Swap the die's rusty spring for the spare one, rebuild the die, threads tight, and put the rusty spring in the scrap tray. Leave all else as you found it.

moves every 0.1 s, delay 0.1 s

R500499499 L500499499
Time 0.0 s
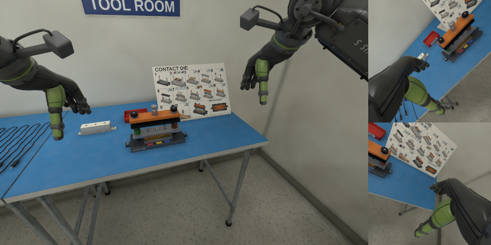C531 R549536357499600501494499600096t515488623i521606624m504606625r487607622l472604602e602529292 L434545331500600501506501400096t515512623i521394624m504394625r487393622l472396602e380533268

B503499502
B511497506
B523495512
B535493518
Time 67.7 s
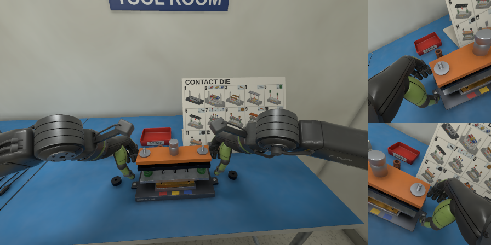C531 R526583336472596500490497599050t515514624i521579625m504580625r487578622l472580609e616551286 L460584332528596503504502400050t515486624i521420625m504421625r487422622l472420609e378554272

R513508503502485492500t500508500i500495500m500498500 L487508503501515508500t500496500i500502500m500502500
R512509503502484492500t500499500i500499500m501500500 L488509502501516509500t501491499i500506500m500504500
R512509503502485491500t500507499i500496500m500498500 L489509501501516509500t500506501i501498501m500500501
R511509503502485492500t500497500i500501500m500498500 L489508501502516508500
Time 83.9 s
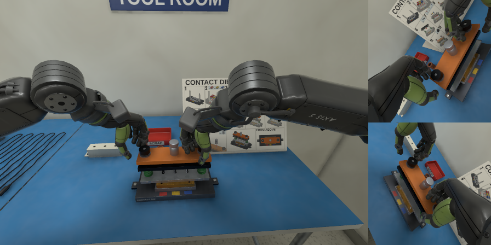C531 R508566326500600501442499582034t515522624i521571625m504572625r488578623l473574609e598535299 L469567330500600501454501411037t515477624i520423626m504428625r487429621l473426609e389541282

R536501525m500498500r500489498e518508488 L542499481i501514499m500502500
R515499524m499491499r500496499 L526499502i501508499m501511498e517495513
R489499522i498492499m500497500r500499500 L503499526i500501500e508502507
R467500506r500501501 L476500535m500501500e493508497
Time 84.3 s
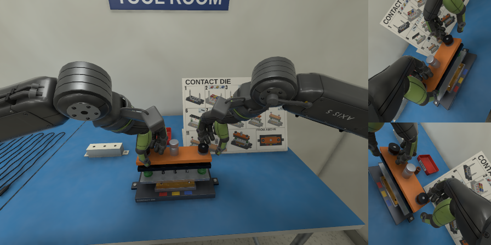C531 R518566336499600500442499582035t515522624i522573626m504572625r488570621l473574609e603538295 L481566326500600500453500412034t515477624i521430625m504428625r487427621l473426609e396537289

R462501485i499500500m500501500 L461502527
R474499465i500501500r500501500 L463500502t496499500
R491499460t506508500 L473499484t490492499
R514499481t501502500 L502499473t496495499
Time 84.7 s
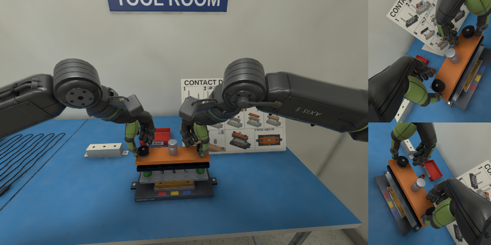C531 R506567331500600500442500582036t514520625i520571625m504571626r488572622l473574609e595535300 L470567335500600500453500412038t518481625i521429625m504429625r487429621l473426609e391541285

R530499506 L526498473t499499500
R538500521 L541499476
R536500524r499491499 L542499481i502513499
R515499524m499492498 L526499502i501507499m502511498e518494513
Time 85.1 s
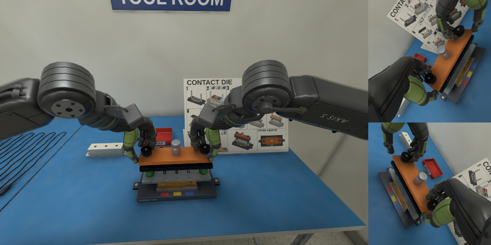C531 R516567331499600500442499581039t515523625i522577626m504576626r488573622l473574609e606539293 L478567325500600501454501411039t514478624i521427625m503422627r486424622l473426609e396538287

R489499522i499492499r500499500 L503499526i500501500m501504499e508500506
R468500506m500499500 L477500535m500501500e493509497
R463500485i500499500r500501500 L461501526m500499500e483512489
R474499465m500501500 L462500502e477508481
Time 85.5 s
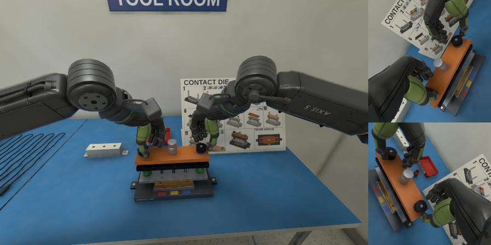C531 R510567337500600500443500582039t509517625i521571625m504571625r488571622l473574609e595537300 L476567335500600499453499412038t523482625i521429625m504429625r487429621l473426609e393540287

R490499460t506507499i500501500 L472499484t490491499
R513499481t502502500 L502499473t497495499
R531498506 L527498473t500499500
R539500521t499500500e525508484 L541499476
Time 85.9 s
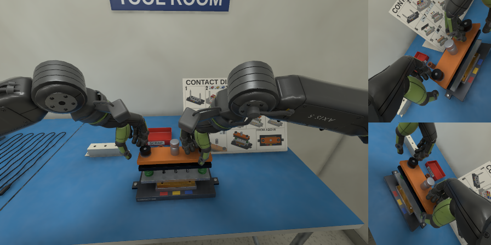C531 R509566327500600501442499581034t516523624i521571625m504572625r489578622l473574609e601537298 L470567330501600501454501411037t515477624i518421626m504429625r487429621l473426609e391540283

R536500524t499500500r499491499e519508488 L543499480i502513499
R515499524m500492499e500506502 L526499502i501508499m502510498
R490499522i499492499r500499500e482500514 L505499525i501501500m501506499
R468500506m500499500e474493517 L477500535i500499500m500501500
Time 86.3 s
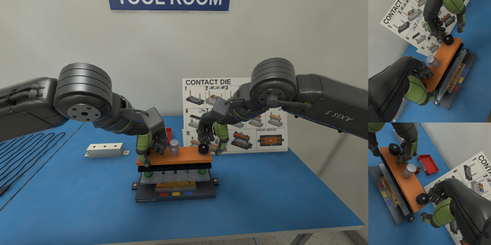C531 R518566336499600500442499582035t515523624i521573625m504572625r488571622l473574609e603539295 L481567326500600500453500412034t515478624i521430625m504428625r487427621l473426609e396537288

R462500485i500499500r500501500 L461501526
R474499465t504502500 L462500502
R489499459t511508500 L471499483
R512499481t503503500 L500499473t492495499
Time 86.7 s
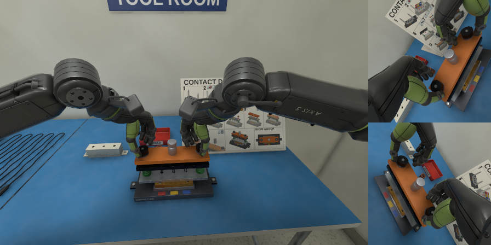C531 R506566331500600500442500582036t513520625i521571625m504571625r488572622l473574609e594535301 L470567335500600500453500412038t520482625i521429625m504429625r487429621l473426609e390541285

R530499506t500501500 L527499474t498498500
R539500521t499499500 L542499476e521486516
R538500525t499499500r499491499 L545499479t501500500i503512499e525486518
R517499525r500496499 L535499498i502514499e519495515
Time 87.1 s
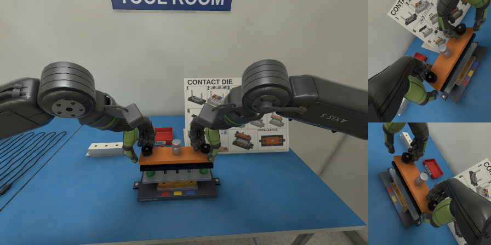C531 R517567331500600500442500581037t515523624i522574626m504575626r488573622l473574609e607539293 L477567326500600501456501410041t514477624i520422626m499421627r487429621l473426609e397537286

R492499521r500499500 L515499520i501505500m504510498r502503500
R469500505 L489499527i501500500m501502500r501502500
R461500485r500501500 L479501518500500499500i500498500
R474499466 L484500504500496499500
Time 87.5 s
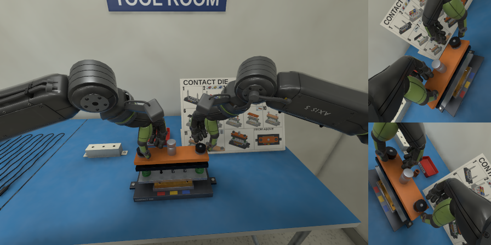C531 R511567338500600500442500582036t513521625i521571625m504571625r488571622l473574609e597538300 L479567333499600500453500412032t515477624i521431625m505429625r487428622l473426609e396538289

R491498459t507508500e501490496 L490500497500491500500
R514499481t502503500e516498489 L493500495501488501500t490501500i500499500
R529499507 L494499494501486501500t489501500
R536501522r499493499 L496499494500488500500t490500500
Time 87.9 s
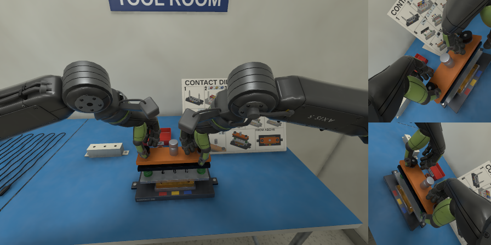C531 R509567327499600501442499581033t515523625i521571625m504571625r490580622l473574609e600536298 L475567333500600500466500406035t517478625i521429625m504429625r487428622l473426609e395538288

R536501527t500499500r498487499 L501499495500491501500t498500500
R524501535r499487498 L504499497500495501500t502500500
R501502531m498491498r499497500
R481500511m500498500r500502500 Lt503500500
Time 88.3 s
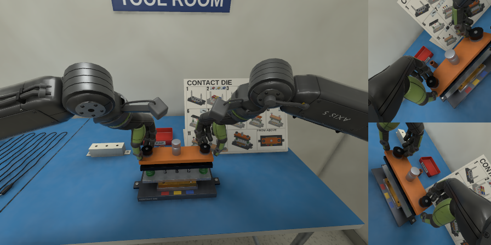C531 R517567338499600500442500581035t515522625i521572625m504572625r488569621l473574609e601539297 L475567331500600500476500403035t513478624i521428625m504429625r487428622l473426609e396536288

R477499493
R488498486501497500500m500501500 Lt501500500
R499498486500494500500t508502500
R503498488500494500500t512503500
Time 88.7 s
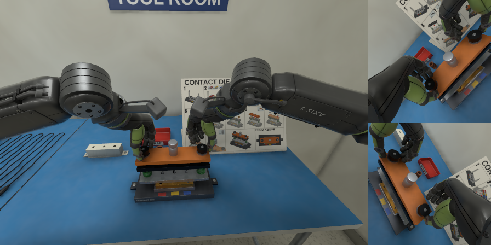C531 R511567337500600500441500581036t505520624i521571625m504571625r488572621l473574609e598538299 L474567331500600500476500403035t515478624i521428625m504429625r487428622l473426609e395536287

R505499493500495500500t506504500
R503500496500496500500t501501500
Rt499500500
R501499499t498499500
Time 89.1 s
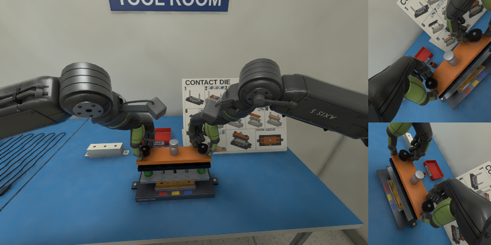C531 R512567334500600500434500576033t517523624i521571625m504571625r488572621l473574609e601540298 L474567331500600500476500403034t515478624i521428625m504429625r487428622l473426609e396536287

L500499499
hold
hold
R499500500 L499500500
R499500501 L499500501
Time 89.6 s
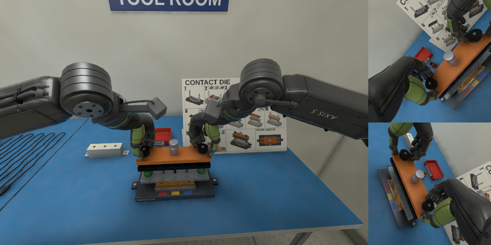C531 R513567334500600500434500576034t516522624i521571625m504571625r488572621l473574609e601540298 L474567331500600500476500403034t515478624i521428625m504429625r487428622l473426609e396536287

hold
hold
hold
Rt499505500i500496500m500495500r500496500l500495500 Lt500495500i500504500m500505500r500505500l500505500
hold
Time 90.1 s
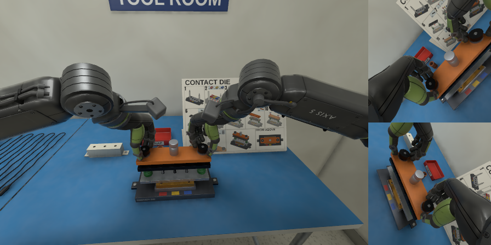C531 R512567334500600500434500576033t515523624i521570625m504571625r488571621l473573609e600540298 L474568332500600500476500403033t515477624i521429625m504430626r487429622l473427609e395537287

Ri500496500r500496500l500495500 Lt500495500i500504500m500505500r500505500
Rt500504500i500495500m500495500r500496500l500495500 Lt500495500i500504500m500506500r500505500l500505500
Rt500499500r500496500l500495500 Lt500501500i500504500r500505500l500505500
Ri500501500m500495500r500496500l500495500 Li500504500m500501499r500505500l500505500
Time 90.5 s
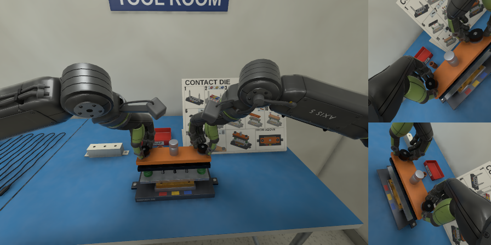C531 R512567334500600500434500576024t515526625i521566626m504565625r488565621l473566609e600540298 L474567332500600500476500403024t515474625i521434625m504435626r487436622l472434609e395537287

Rt501513497i500494498m500498499r500495500 Lt500492498i500502499m500503498r500504500l500504500
Rt503528490i499486495m500494497 Lt502476492i499508497m500506497
Rt503532488i499484494m501493496 Lt503469489i499512496m500508497
Rt503526491i499485496 Lt503472490m500509497
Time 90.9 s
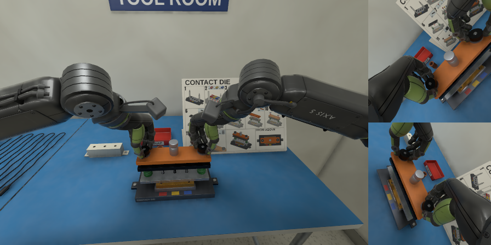C531 R513567334500600500434500576021t514529624i521566625m504565625r488561621l473563609e600540298 L474568332500600500476500403021t515471624i521435625m504435625r488440622l472438609e395537288

R499499499500504500500t504526491i500484495m501491497r500499500l500499500 L500499500500504500500i499513496
R499499500500512500500t504526490i500483495 L500499500500511500500t503470488i499515495m501511496
R499499500500517500500t504527490e495488500 L500499500500517500500t503467486i499517495m501512496
R499499500500519500500t506531487i498482494m500490496 L500499499500519500500t503464483i499518493m501512495
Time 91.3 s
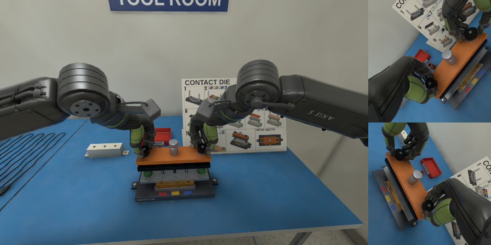C531 R512567334500600500443500582021t512529624i522565625m504565625r488560621l473562609e600539298 L474568332500600500466500406020t517471624i521435625m504436625r488440622l472438609e394538287

R500499500500520500500t509535485i498481493m500488495 L500499499500520499500
R501499500500520500500t511536484i498481493 L500499500500520499500t499465484i500520493
R501498500501517499500t513536484 L501499499500520500500
L502499499500520500500t495467485
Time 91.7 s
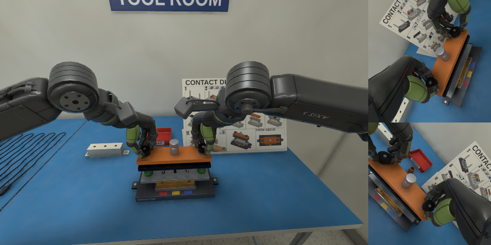C531 R512567334500600500468500595020t509530624i522563625m504566625r488560621l473562609e597534299 L474568332500600500441500420018t522468623i520434625m504437625r488440622l472438609e392542286

R503499501500504500500m501486494 L502499499500520500500e498504499
L502498499500520500500t491468485i499522492
R503498501500501500500 L502498498500517500500t489468485
Lt487469485m501509496
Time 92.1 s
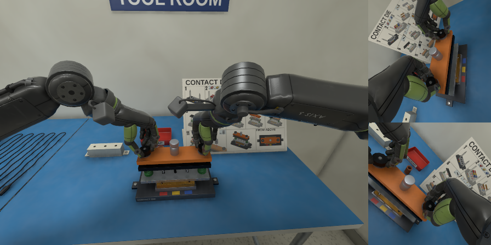C531 R512567334500600500473500596019t513530624i522562625m505566625r488560621l473562609e595533300 L474568332500600500419500441016t526467623i520433625m503438625r488440622l472438609e391545286

Lt485469485i501523491
hold
Lt484469485
R501499499500500500500t510535484m500485494
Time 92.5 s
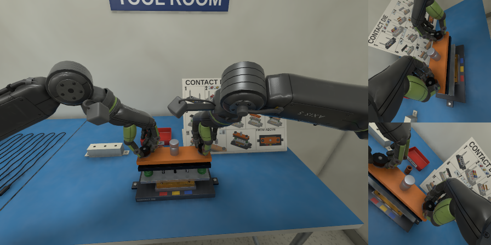C531 R512567334500600500473500596019t513530624i522562625m505566625r488560621l473562609e595533300 L474568331500600500418500442015t524466623i523436625m503437625r488440622l472438609e391545286

L501498501500501500500t485470485i497517494m503513495
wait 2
Rt506523491i498488496m500490496 Lt492479491i499511496m501509496
Rt501506498i499497499m500497499 Lt497495499i500503499m500503499
Rt500498500i500502500m500501500r500502500l500502500 Lt500501500i500499500m500499500r500498500l500498500
Rt500497500i501503500m500503500r500504500l500504500 Lt499503500i500497500m500496500r500496500l500496500
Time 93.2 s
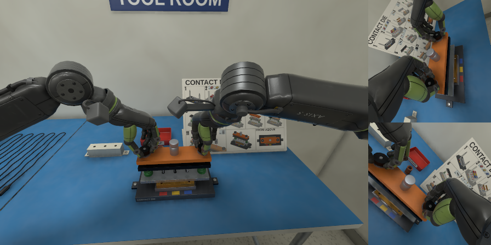C531 R512567334500600500472500596021t514530624i522563625m504567626r488560621l473562609e595533300 L474568331500600500418500443017t524468624i523436625m502436625r488440622l472438609e391546286

Rt500493500i500506500m500506500r500510500l500509500 L500499500t498508500i500493500m500493500r500491500l500491500
Rt501491500i499509500m500508499r500511500l500511500 Lt493510500i499490500m501491499r500489500l500489500
Rt501493500m500503499 Lt490510500i499494500m501495500
Rt501498501i499503500 Lt493505500i499499500
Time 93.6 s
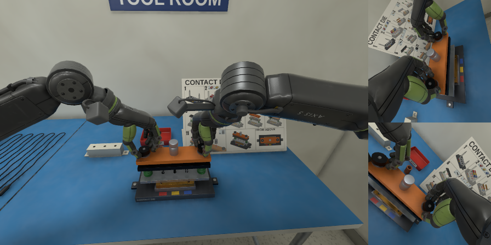C531 R512567334500600500473500596036t515522624i522571625m504574625r488570621l473572609e594533300 L474568332500600500418500443034t521477624i522427625m503428625r487430622l472427609e391546286

R501494499t500493500i500508500m500506500r500509500l500509500 L500494499t497505501i499497501m501497501r500494500l500495500
R504480499t500489500i500511500m500511500r500513500l500510500 L501481501t499503501m501497500
R512468498500499500500t500490500 L502472505500498500500
R527470495500497500500m500505500 L502477512500492500500r500499500
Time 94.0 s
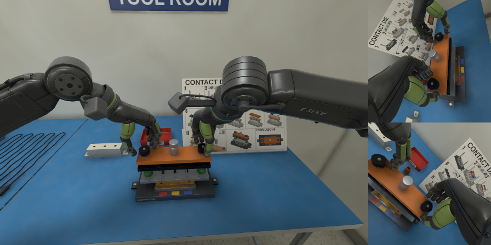C531 R513562334500600500472500596053t515513624i521581625m504582625r488582621l473582609e596530298 L474562332500600500418500443044t515483625i521424626m504424625r487423622l472422609e393543287

R541477492500497500500l500503500 L503488519500486501500
R549484490500497500500l500503500 L504496523500484501500
R551486490500497500500 L505501525500483500500
R550487490500497500500 L504505525501483500500
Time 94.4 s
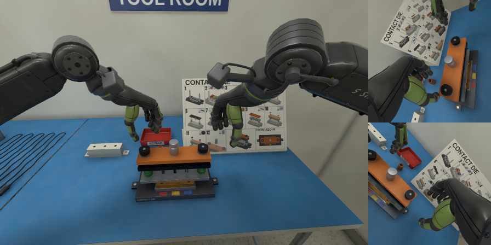C531 R528553331500600500469500595060t515509624i521584625m504584625r488585621l473586609e606532290 L475558340500600500429500430044t515483625i521424626m504424625r487423622l472421609e396539289

R547488490500497500500 L502508523501483500500e511494506
R539490492e522508473 L502511520501483500500
R528492494500499499500 L502514518500483500500
R513495497 L501518517500483500500
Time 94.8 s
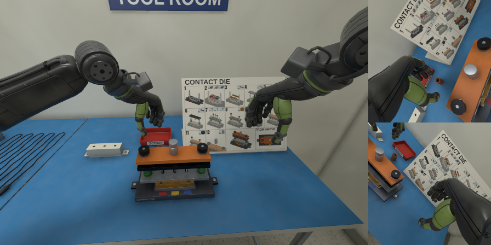C531 R550548327499600500465499594060t515509624i521584625m504584625r488585621l473587609e620537275 L476562351500600500452500412044t515483625i521424626m504424625r487423622l472421609e402537293

L501521516501483500500
R498499499 L501521515501483500500
L501521515500483500500
L501521514500483500500
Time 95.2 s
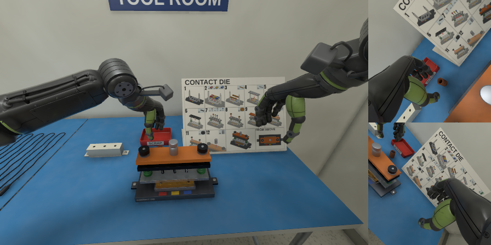C531 R552548327500600500465500594060t515509624i521584625m504584625r488585621l473587609e620538275 L477572359500600500476500403044t515483625i521424626m504424625r487423622l472421609e407539296

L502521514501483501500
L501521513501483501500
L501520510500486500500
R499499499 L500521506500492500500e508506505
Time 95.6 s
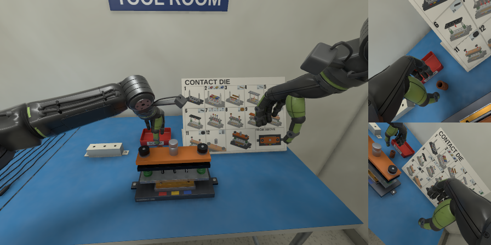C531 R552548327500600500465500594060t515509624i521584625m504584625r488585621l473587609e620538275 L478580364500600500498500400044t515483625i521424626m504424625r487423622l472421609e412541300

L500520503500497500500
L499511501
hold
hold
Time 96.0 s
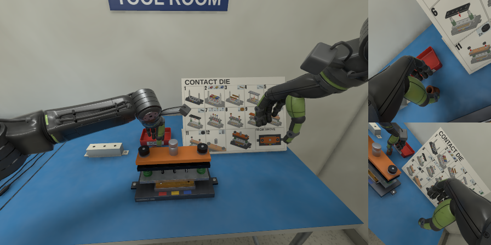C531 R552548327500600500465500594060t515509624i521584625m504584625r488585621l473587609e620538275 L478588367500600500506500400044t515483625i521424626m504424625r487423622l472421609e414544301

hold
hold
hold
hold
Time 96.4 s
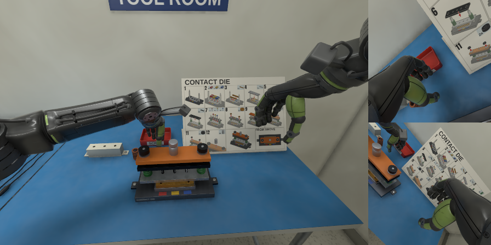C531 R552548327500600500465500594060t515509624i521584625m504584625r488585621l473587609e620538275 L478588367500600500506500400044t515483625i521424626m504424625r487423622l472421609e414544301

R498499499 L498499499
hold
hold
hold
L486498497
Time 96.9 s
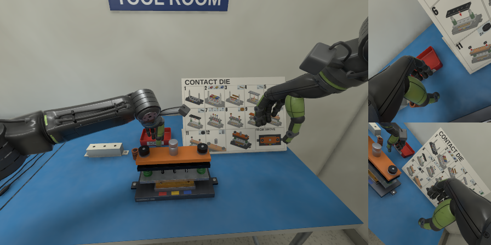C531 R552548327500600500465500594060t515509624i521584625m504584625r488585621l473587609e620538275 L478588367500600500506500400044t515483625i521424626m504424625r487423622l472421609e414544301

L471498494
L459499492
R498498499500500500500 L456499492e468501481
L463499493
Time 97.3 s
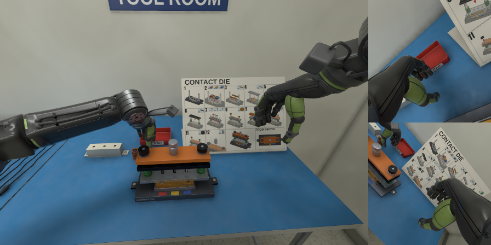C531 R552548327500600500465500594060t515509624i521584625m504584625r488585621l473587609e620538275 L467588365500600500506500400044t515483625i521424626m504424625r487423622l472421609e405545297

R500499499 L473499494
L485499497
hold
hold
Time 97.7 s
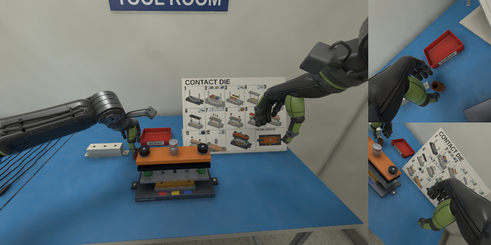C531 R552548327500600500465500594060t515509624i521584625m504584625r488585621l473587609e620538275 L455588363500600500506500400044t515483625i521424626m504424625r487423622l472421609e396546291

L500499499
L499501499
L499509499
L499517500
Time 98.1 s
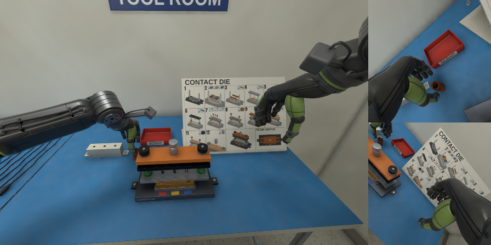C531 R552548327500600500465500594060t515509624i521584625m504584625r488585621l473587609e620538275 L455588363500600500506500400044t515483625i521424626m504424625r487423622l472421609e396546291

L499520500
L499517499
L499510499
hold
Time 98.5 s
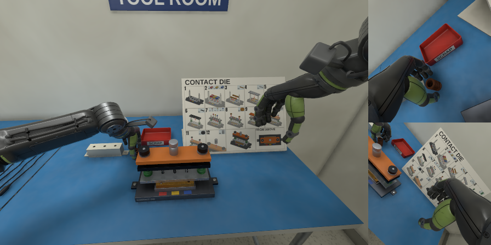C531 R552548327500600500465500594060t515509624i521584625m504584625r488585621l473587609e620538275 L455597363500600500506500400044t515483625i521424626m504424625r487423622l472421609e396550291

hold
Lt500494500i500506500m500505500r500505500l500504500
hold
Lt500494500i500506500m500505500r500505500
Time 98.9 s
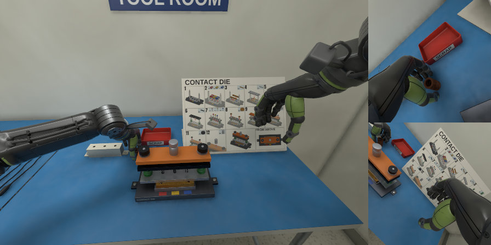C531 R552548327500600500465500594060t515509624i521584625m504584625r488585621l473587609e620538275 L455597363500600500506500400039t515480625i521426626m504426625r487425622l472423609e395550291

Lt500495500i500506500m500505500r500505500l500504500
Lt500495500i500506500m500505500r500505500l500504500
Lt500495500i500506500m500505500r500505500l500505500
Lt500495500i500507500m500505500r500505500l500505500
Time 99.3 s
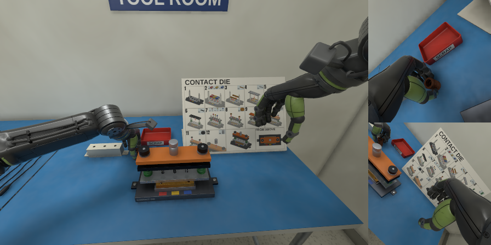C531 R552548327500600500465500594060t515509624i521584625m504584625r488585621l473587609e620538275 L455597363500600500506500400025t515473625i521435626m504433625r487432622l472429609e395550291

L500499499t500495499i500507499m500505500r500505500l500505500
Lt500500499i500501499m500505500r500505500l500505500
Lm500505500r500505500l500506500
Lm500505500r500505500l500506500
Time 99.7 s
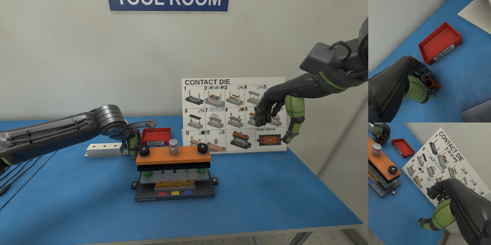C531 R552548327500600500465500594060t515509624i521584625m504584625r488585621l473587609e620538275 L455597363500600500506500400022t515474625i521437626m504438625r487438622l472434610e395550291

Lt500493499i499504499m500500499r500505500l500506500
Lt501485497i499508499m500501499
Lt501483496i499509498
Lm500503498
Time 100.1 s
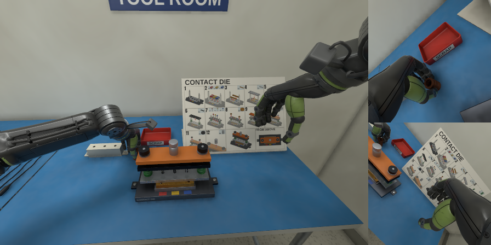C531 R552548327500600500465500594060t515509624i521584625m504584625r488585621l473587609e620538275 L455597363500600500506500400019t515471624i521437626m504438625r487443622l472441610e395550291

Li500510497m500505498r500501500l500501500
Li500511497
hold
hold
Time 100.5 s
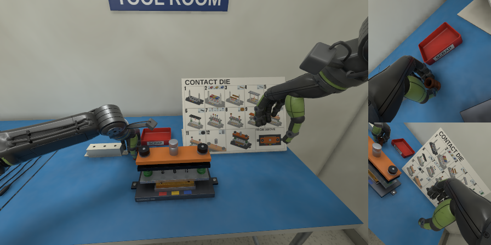C531 R552548327500600500465500594060t515509624i521584625m504584625r488585621l473587609e620538275 L455597363500600500506500400019t515471624i521437626m504439625r487444622l472442610e395550291

L503484505
L507471513e513486508
L515473527t501485496e526485516
L522483539t501484495i499511496
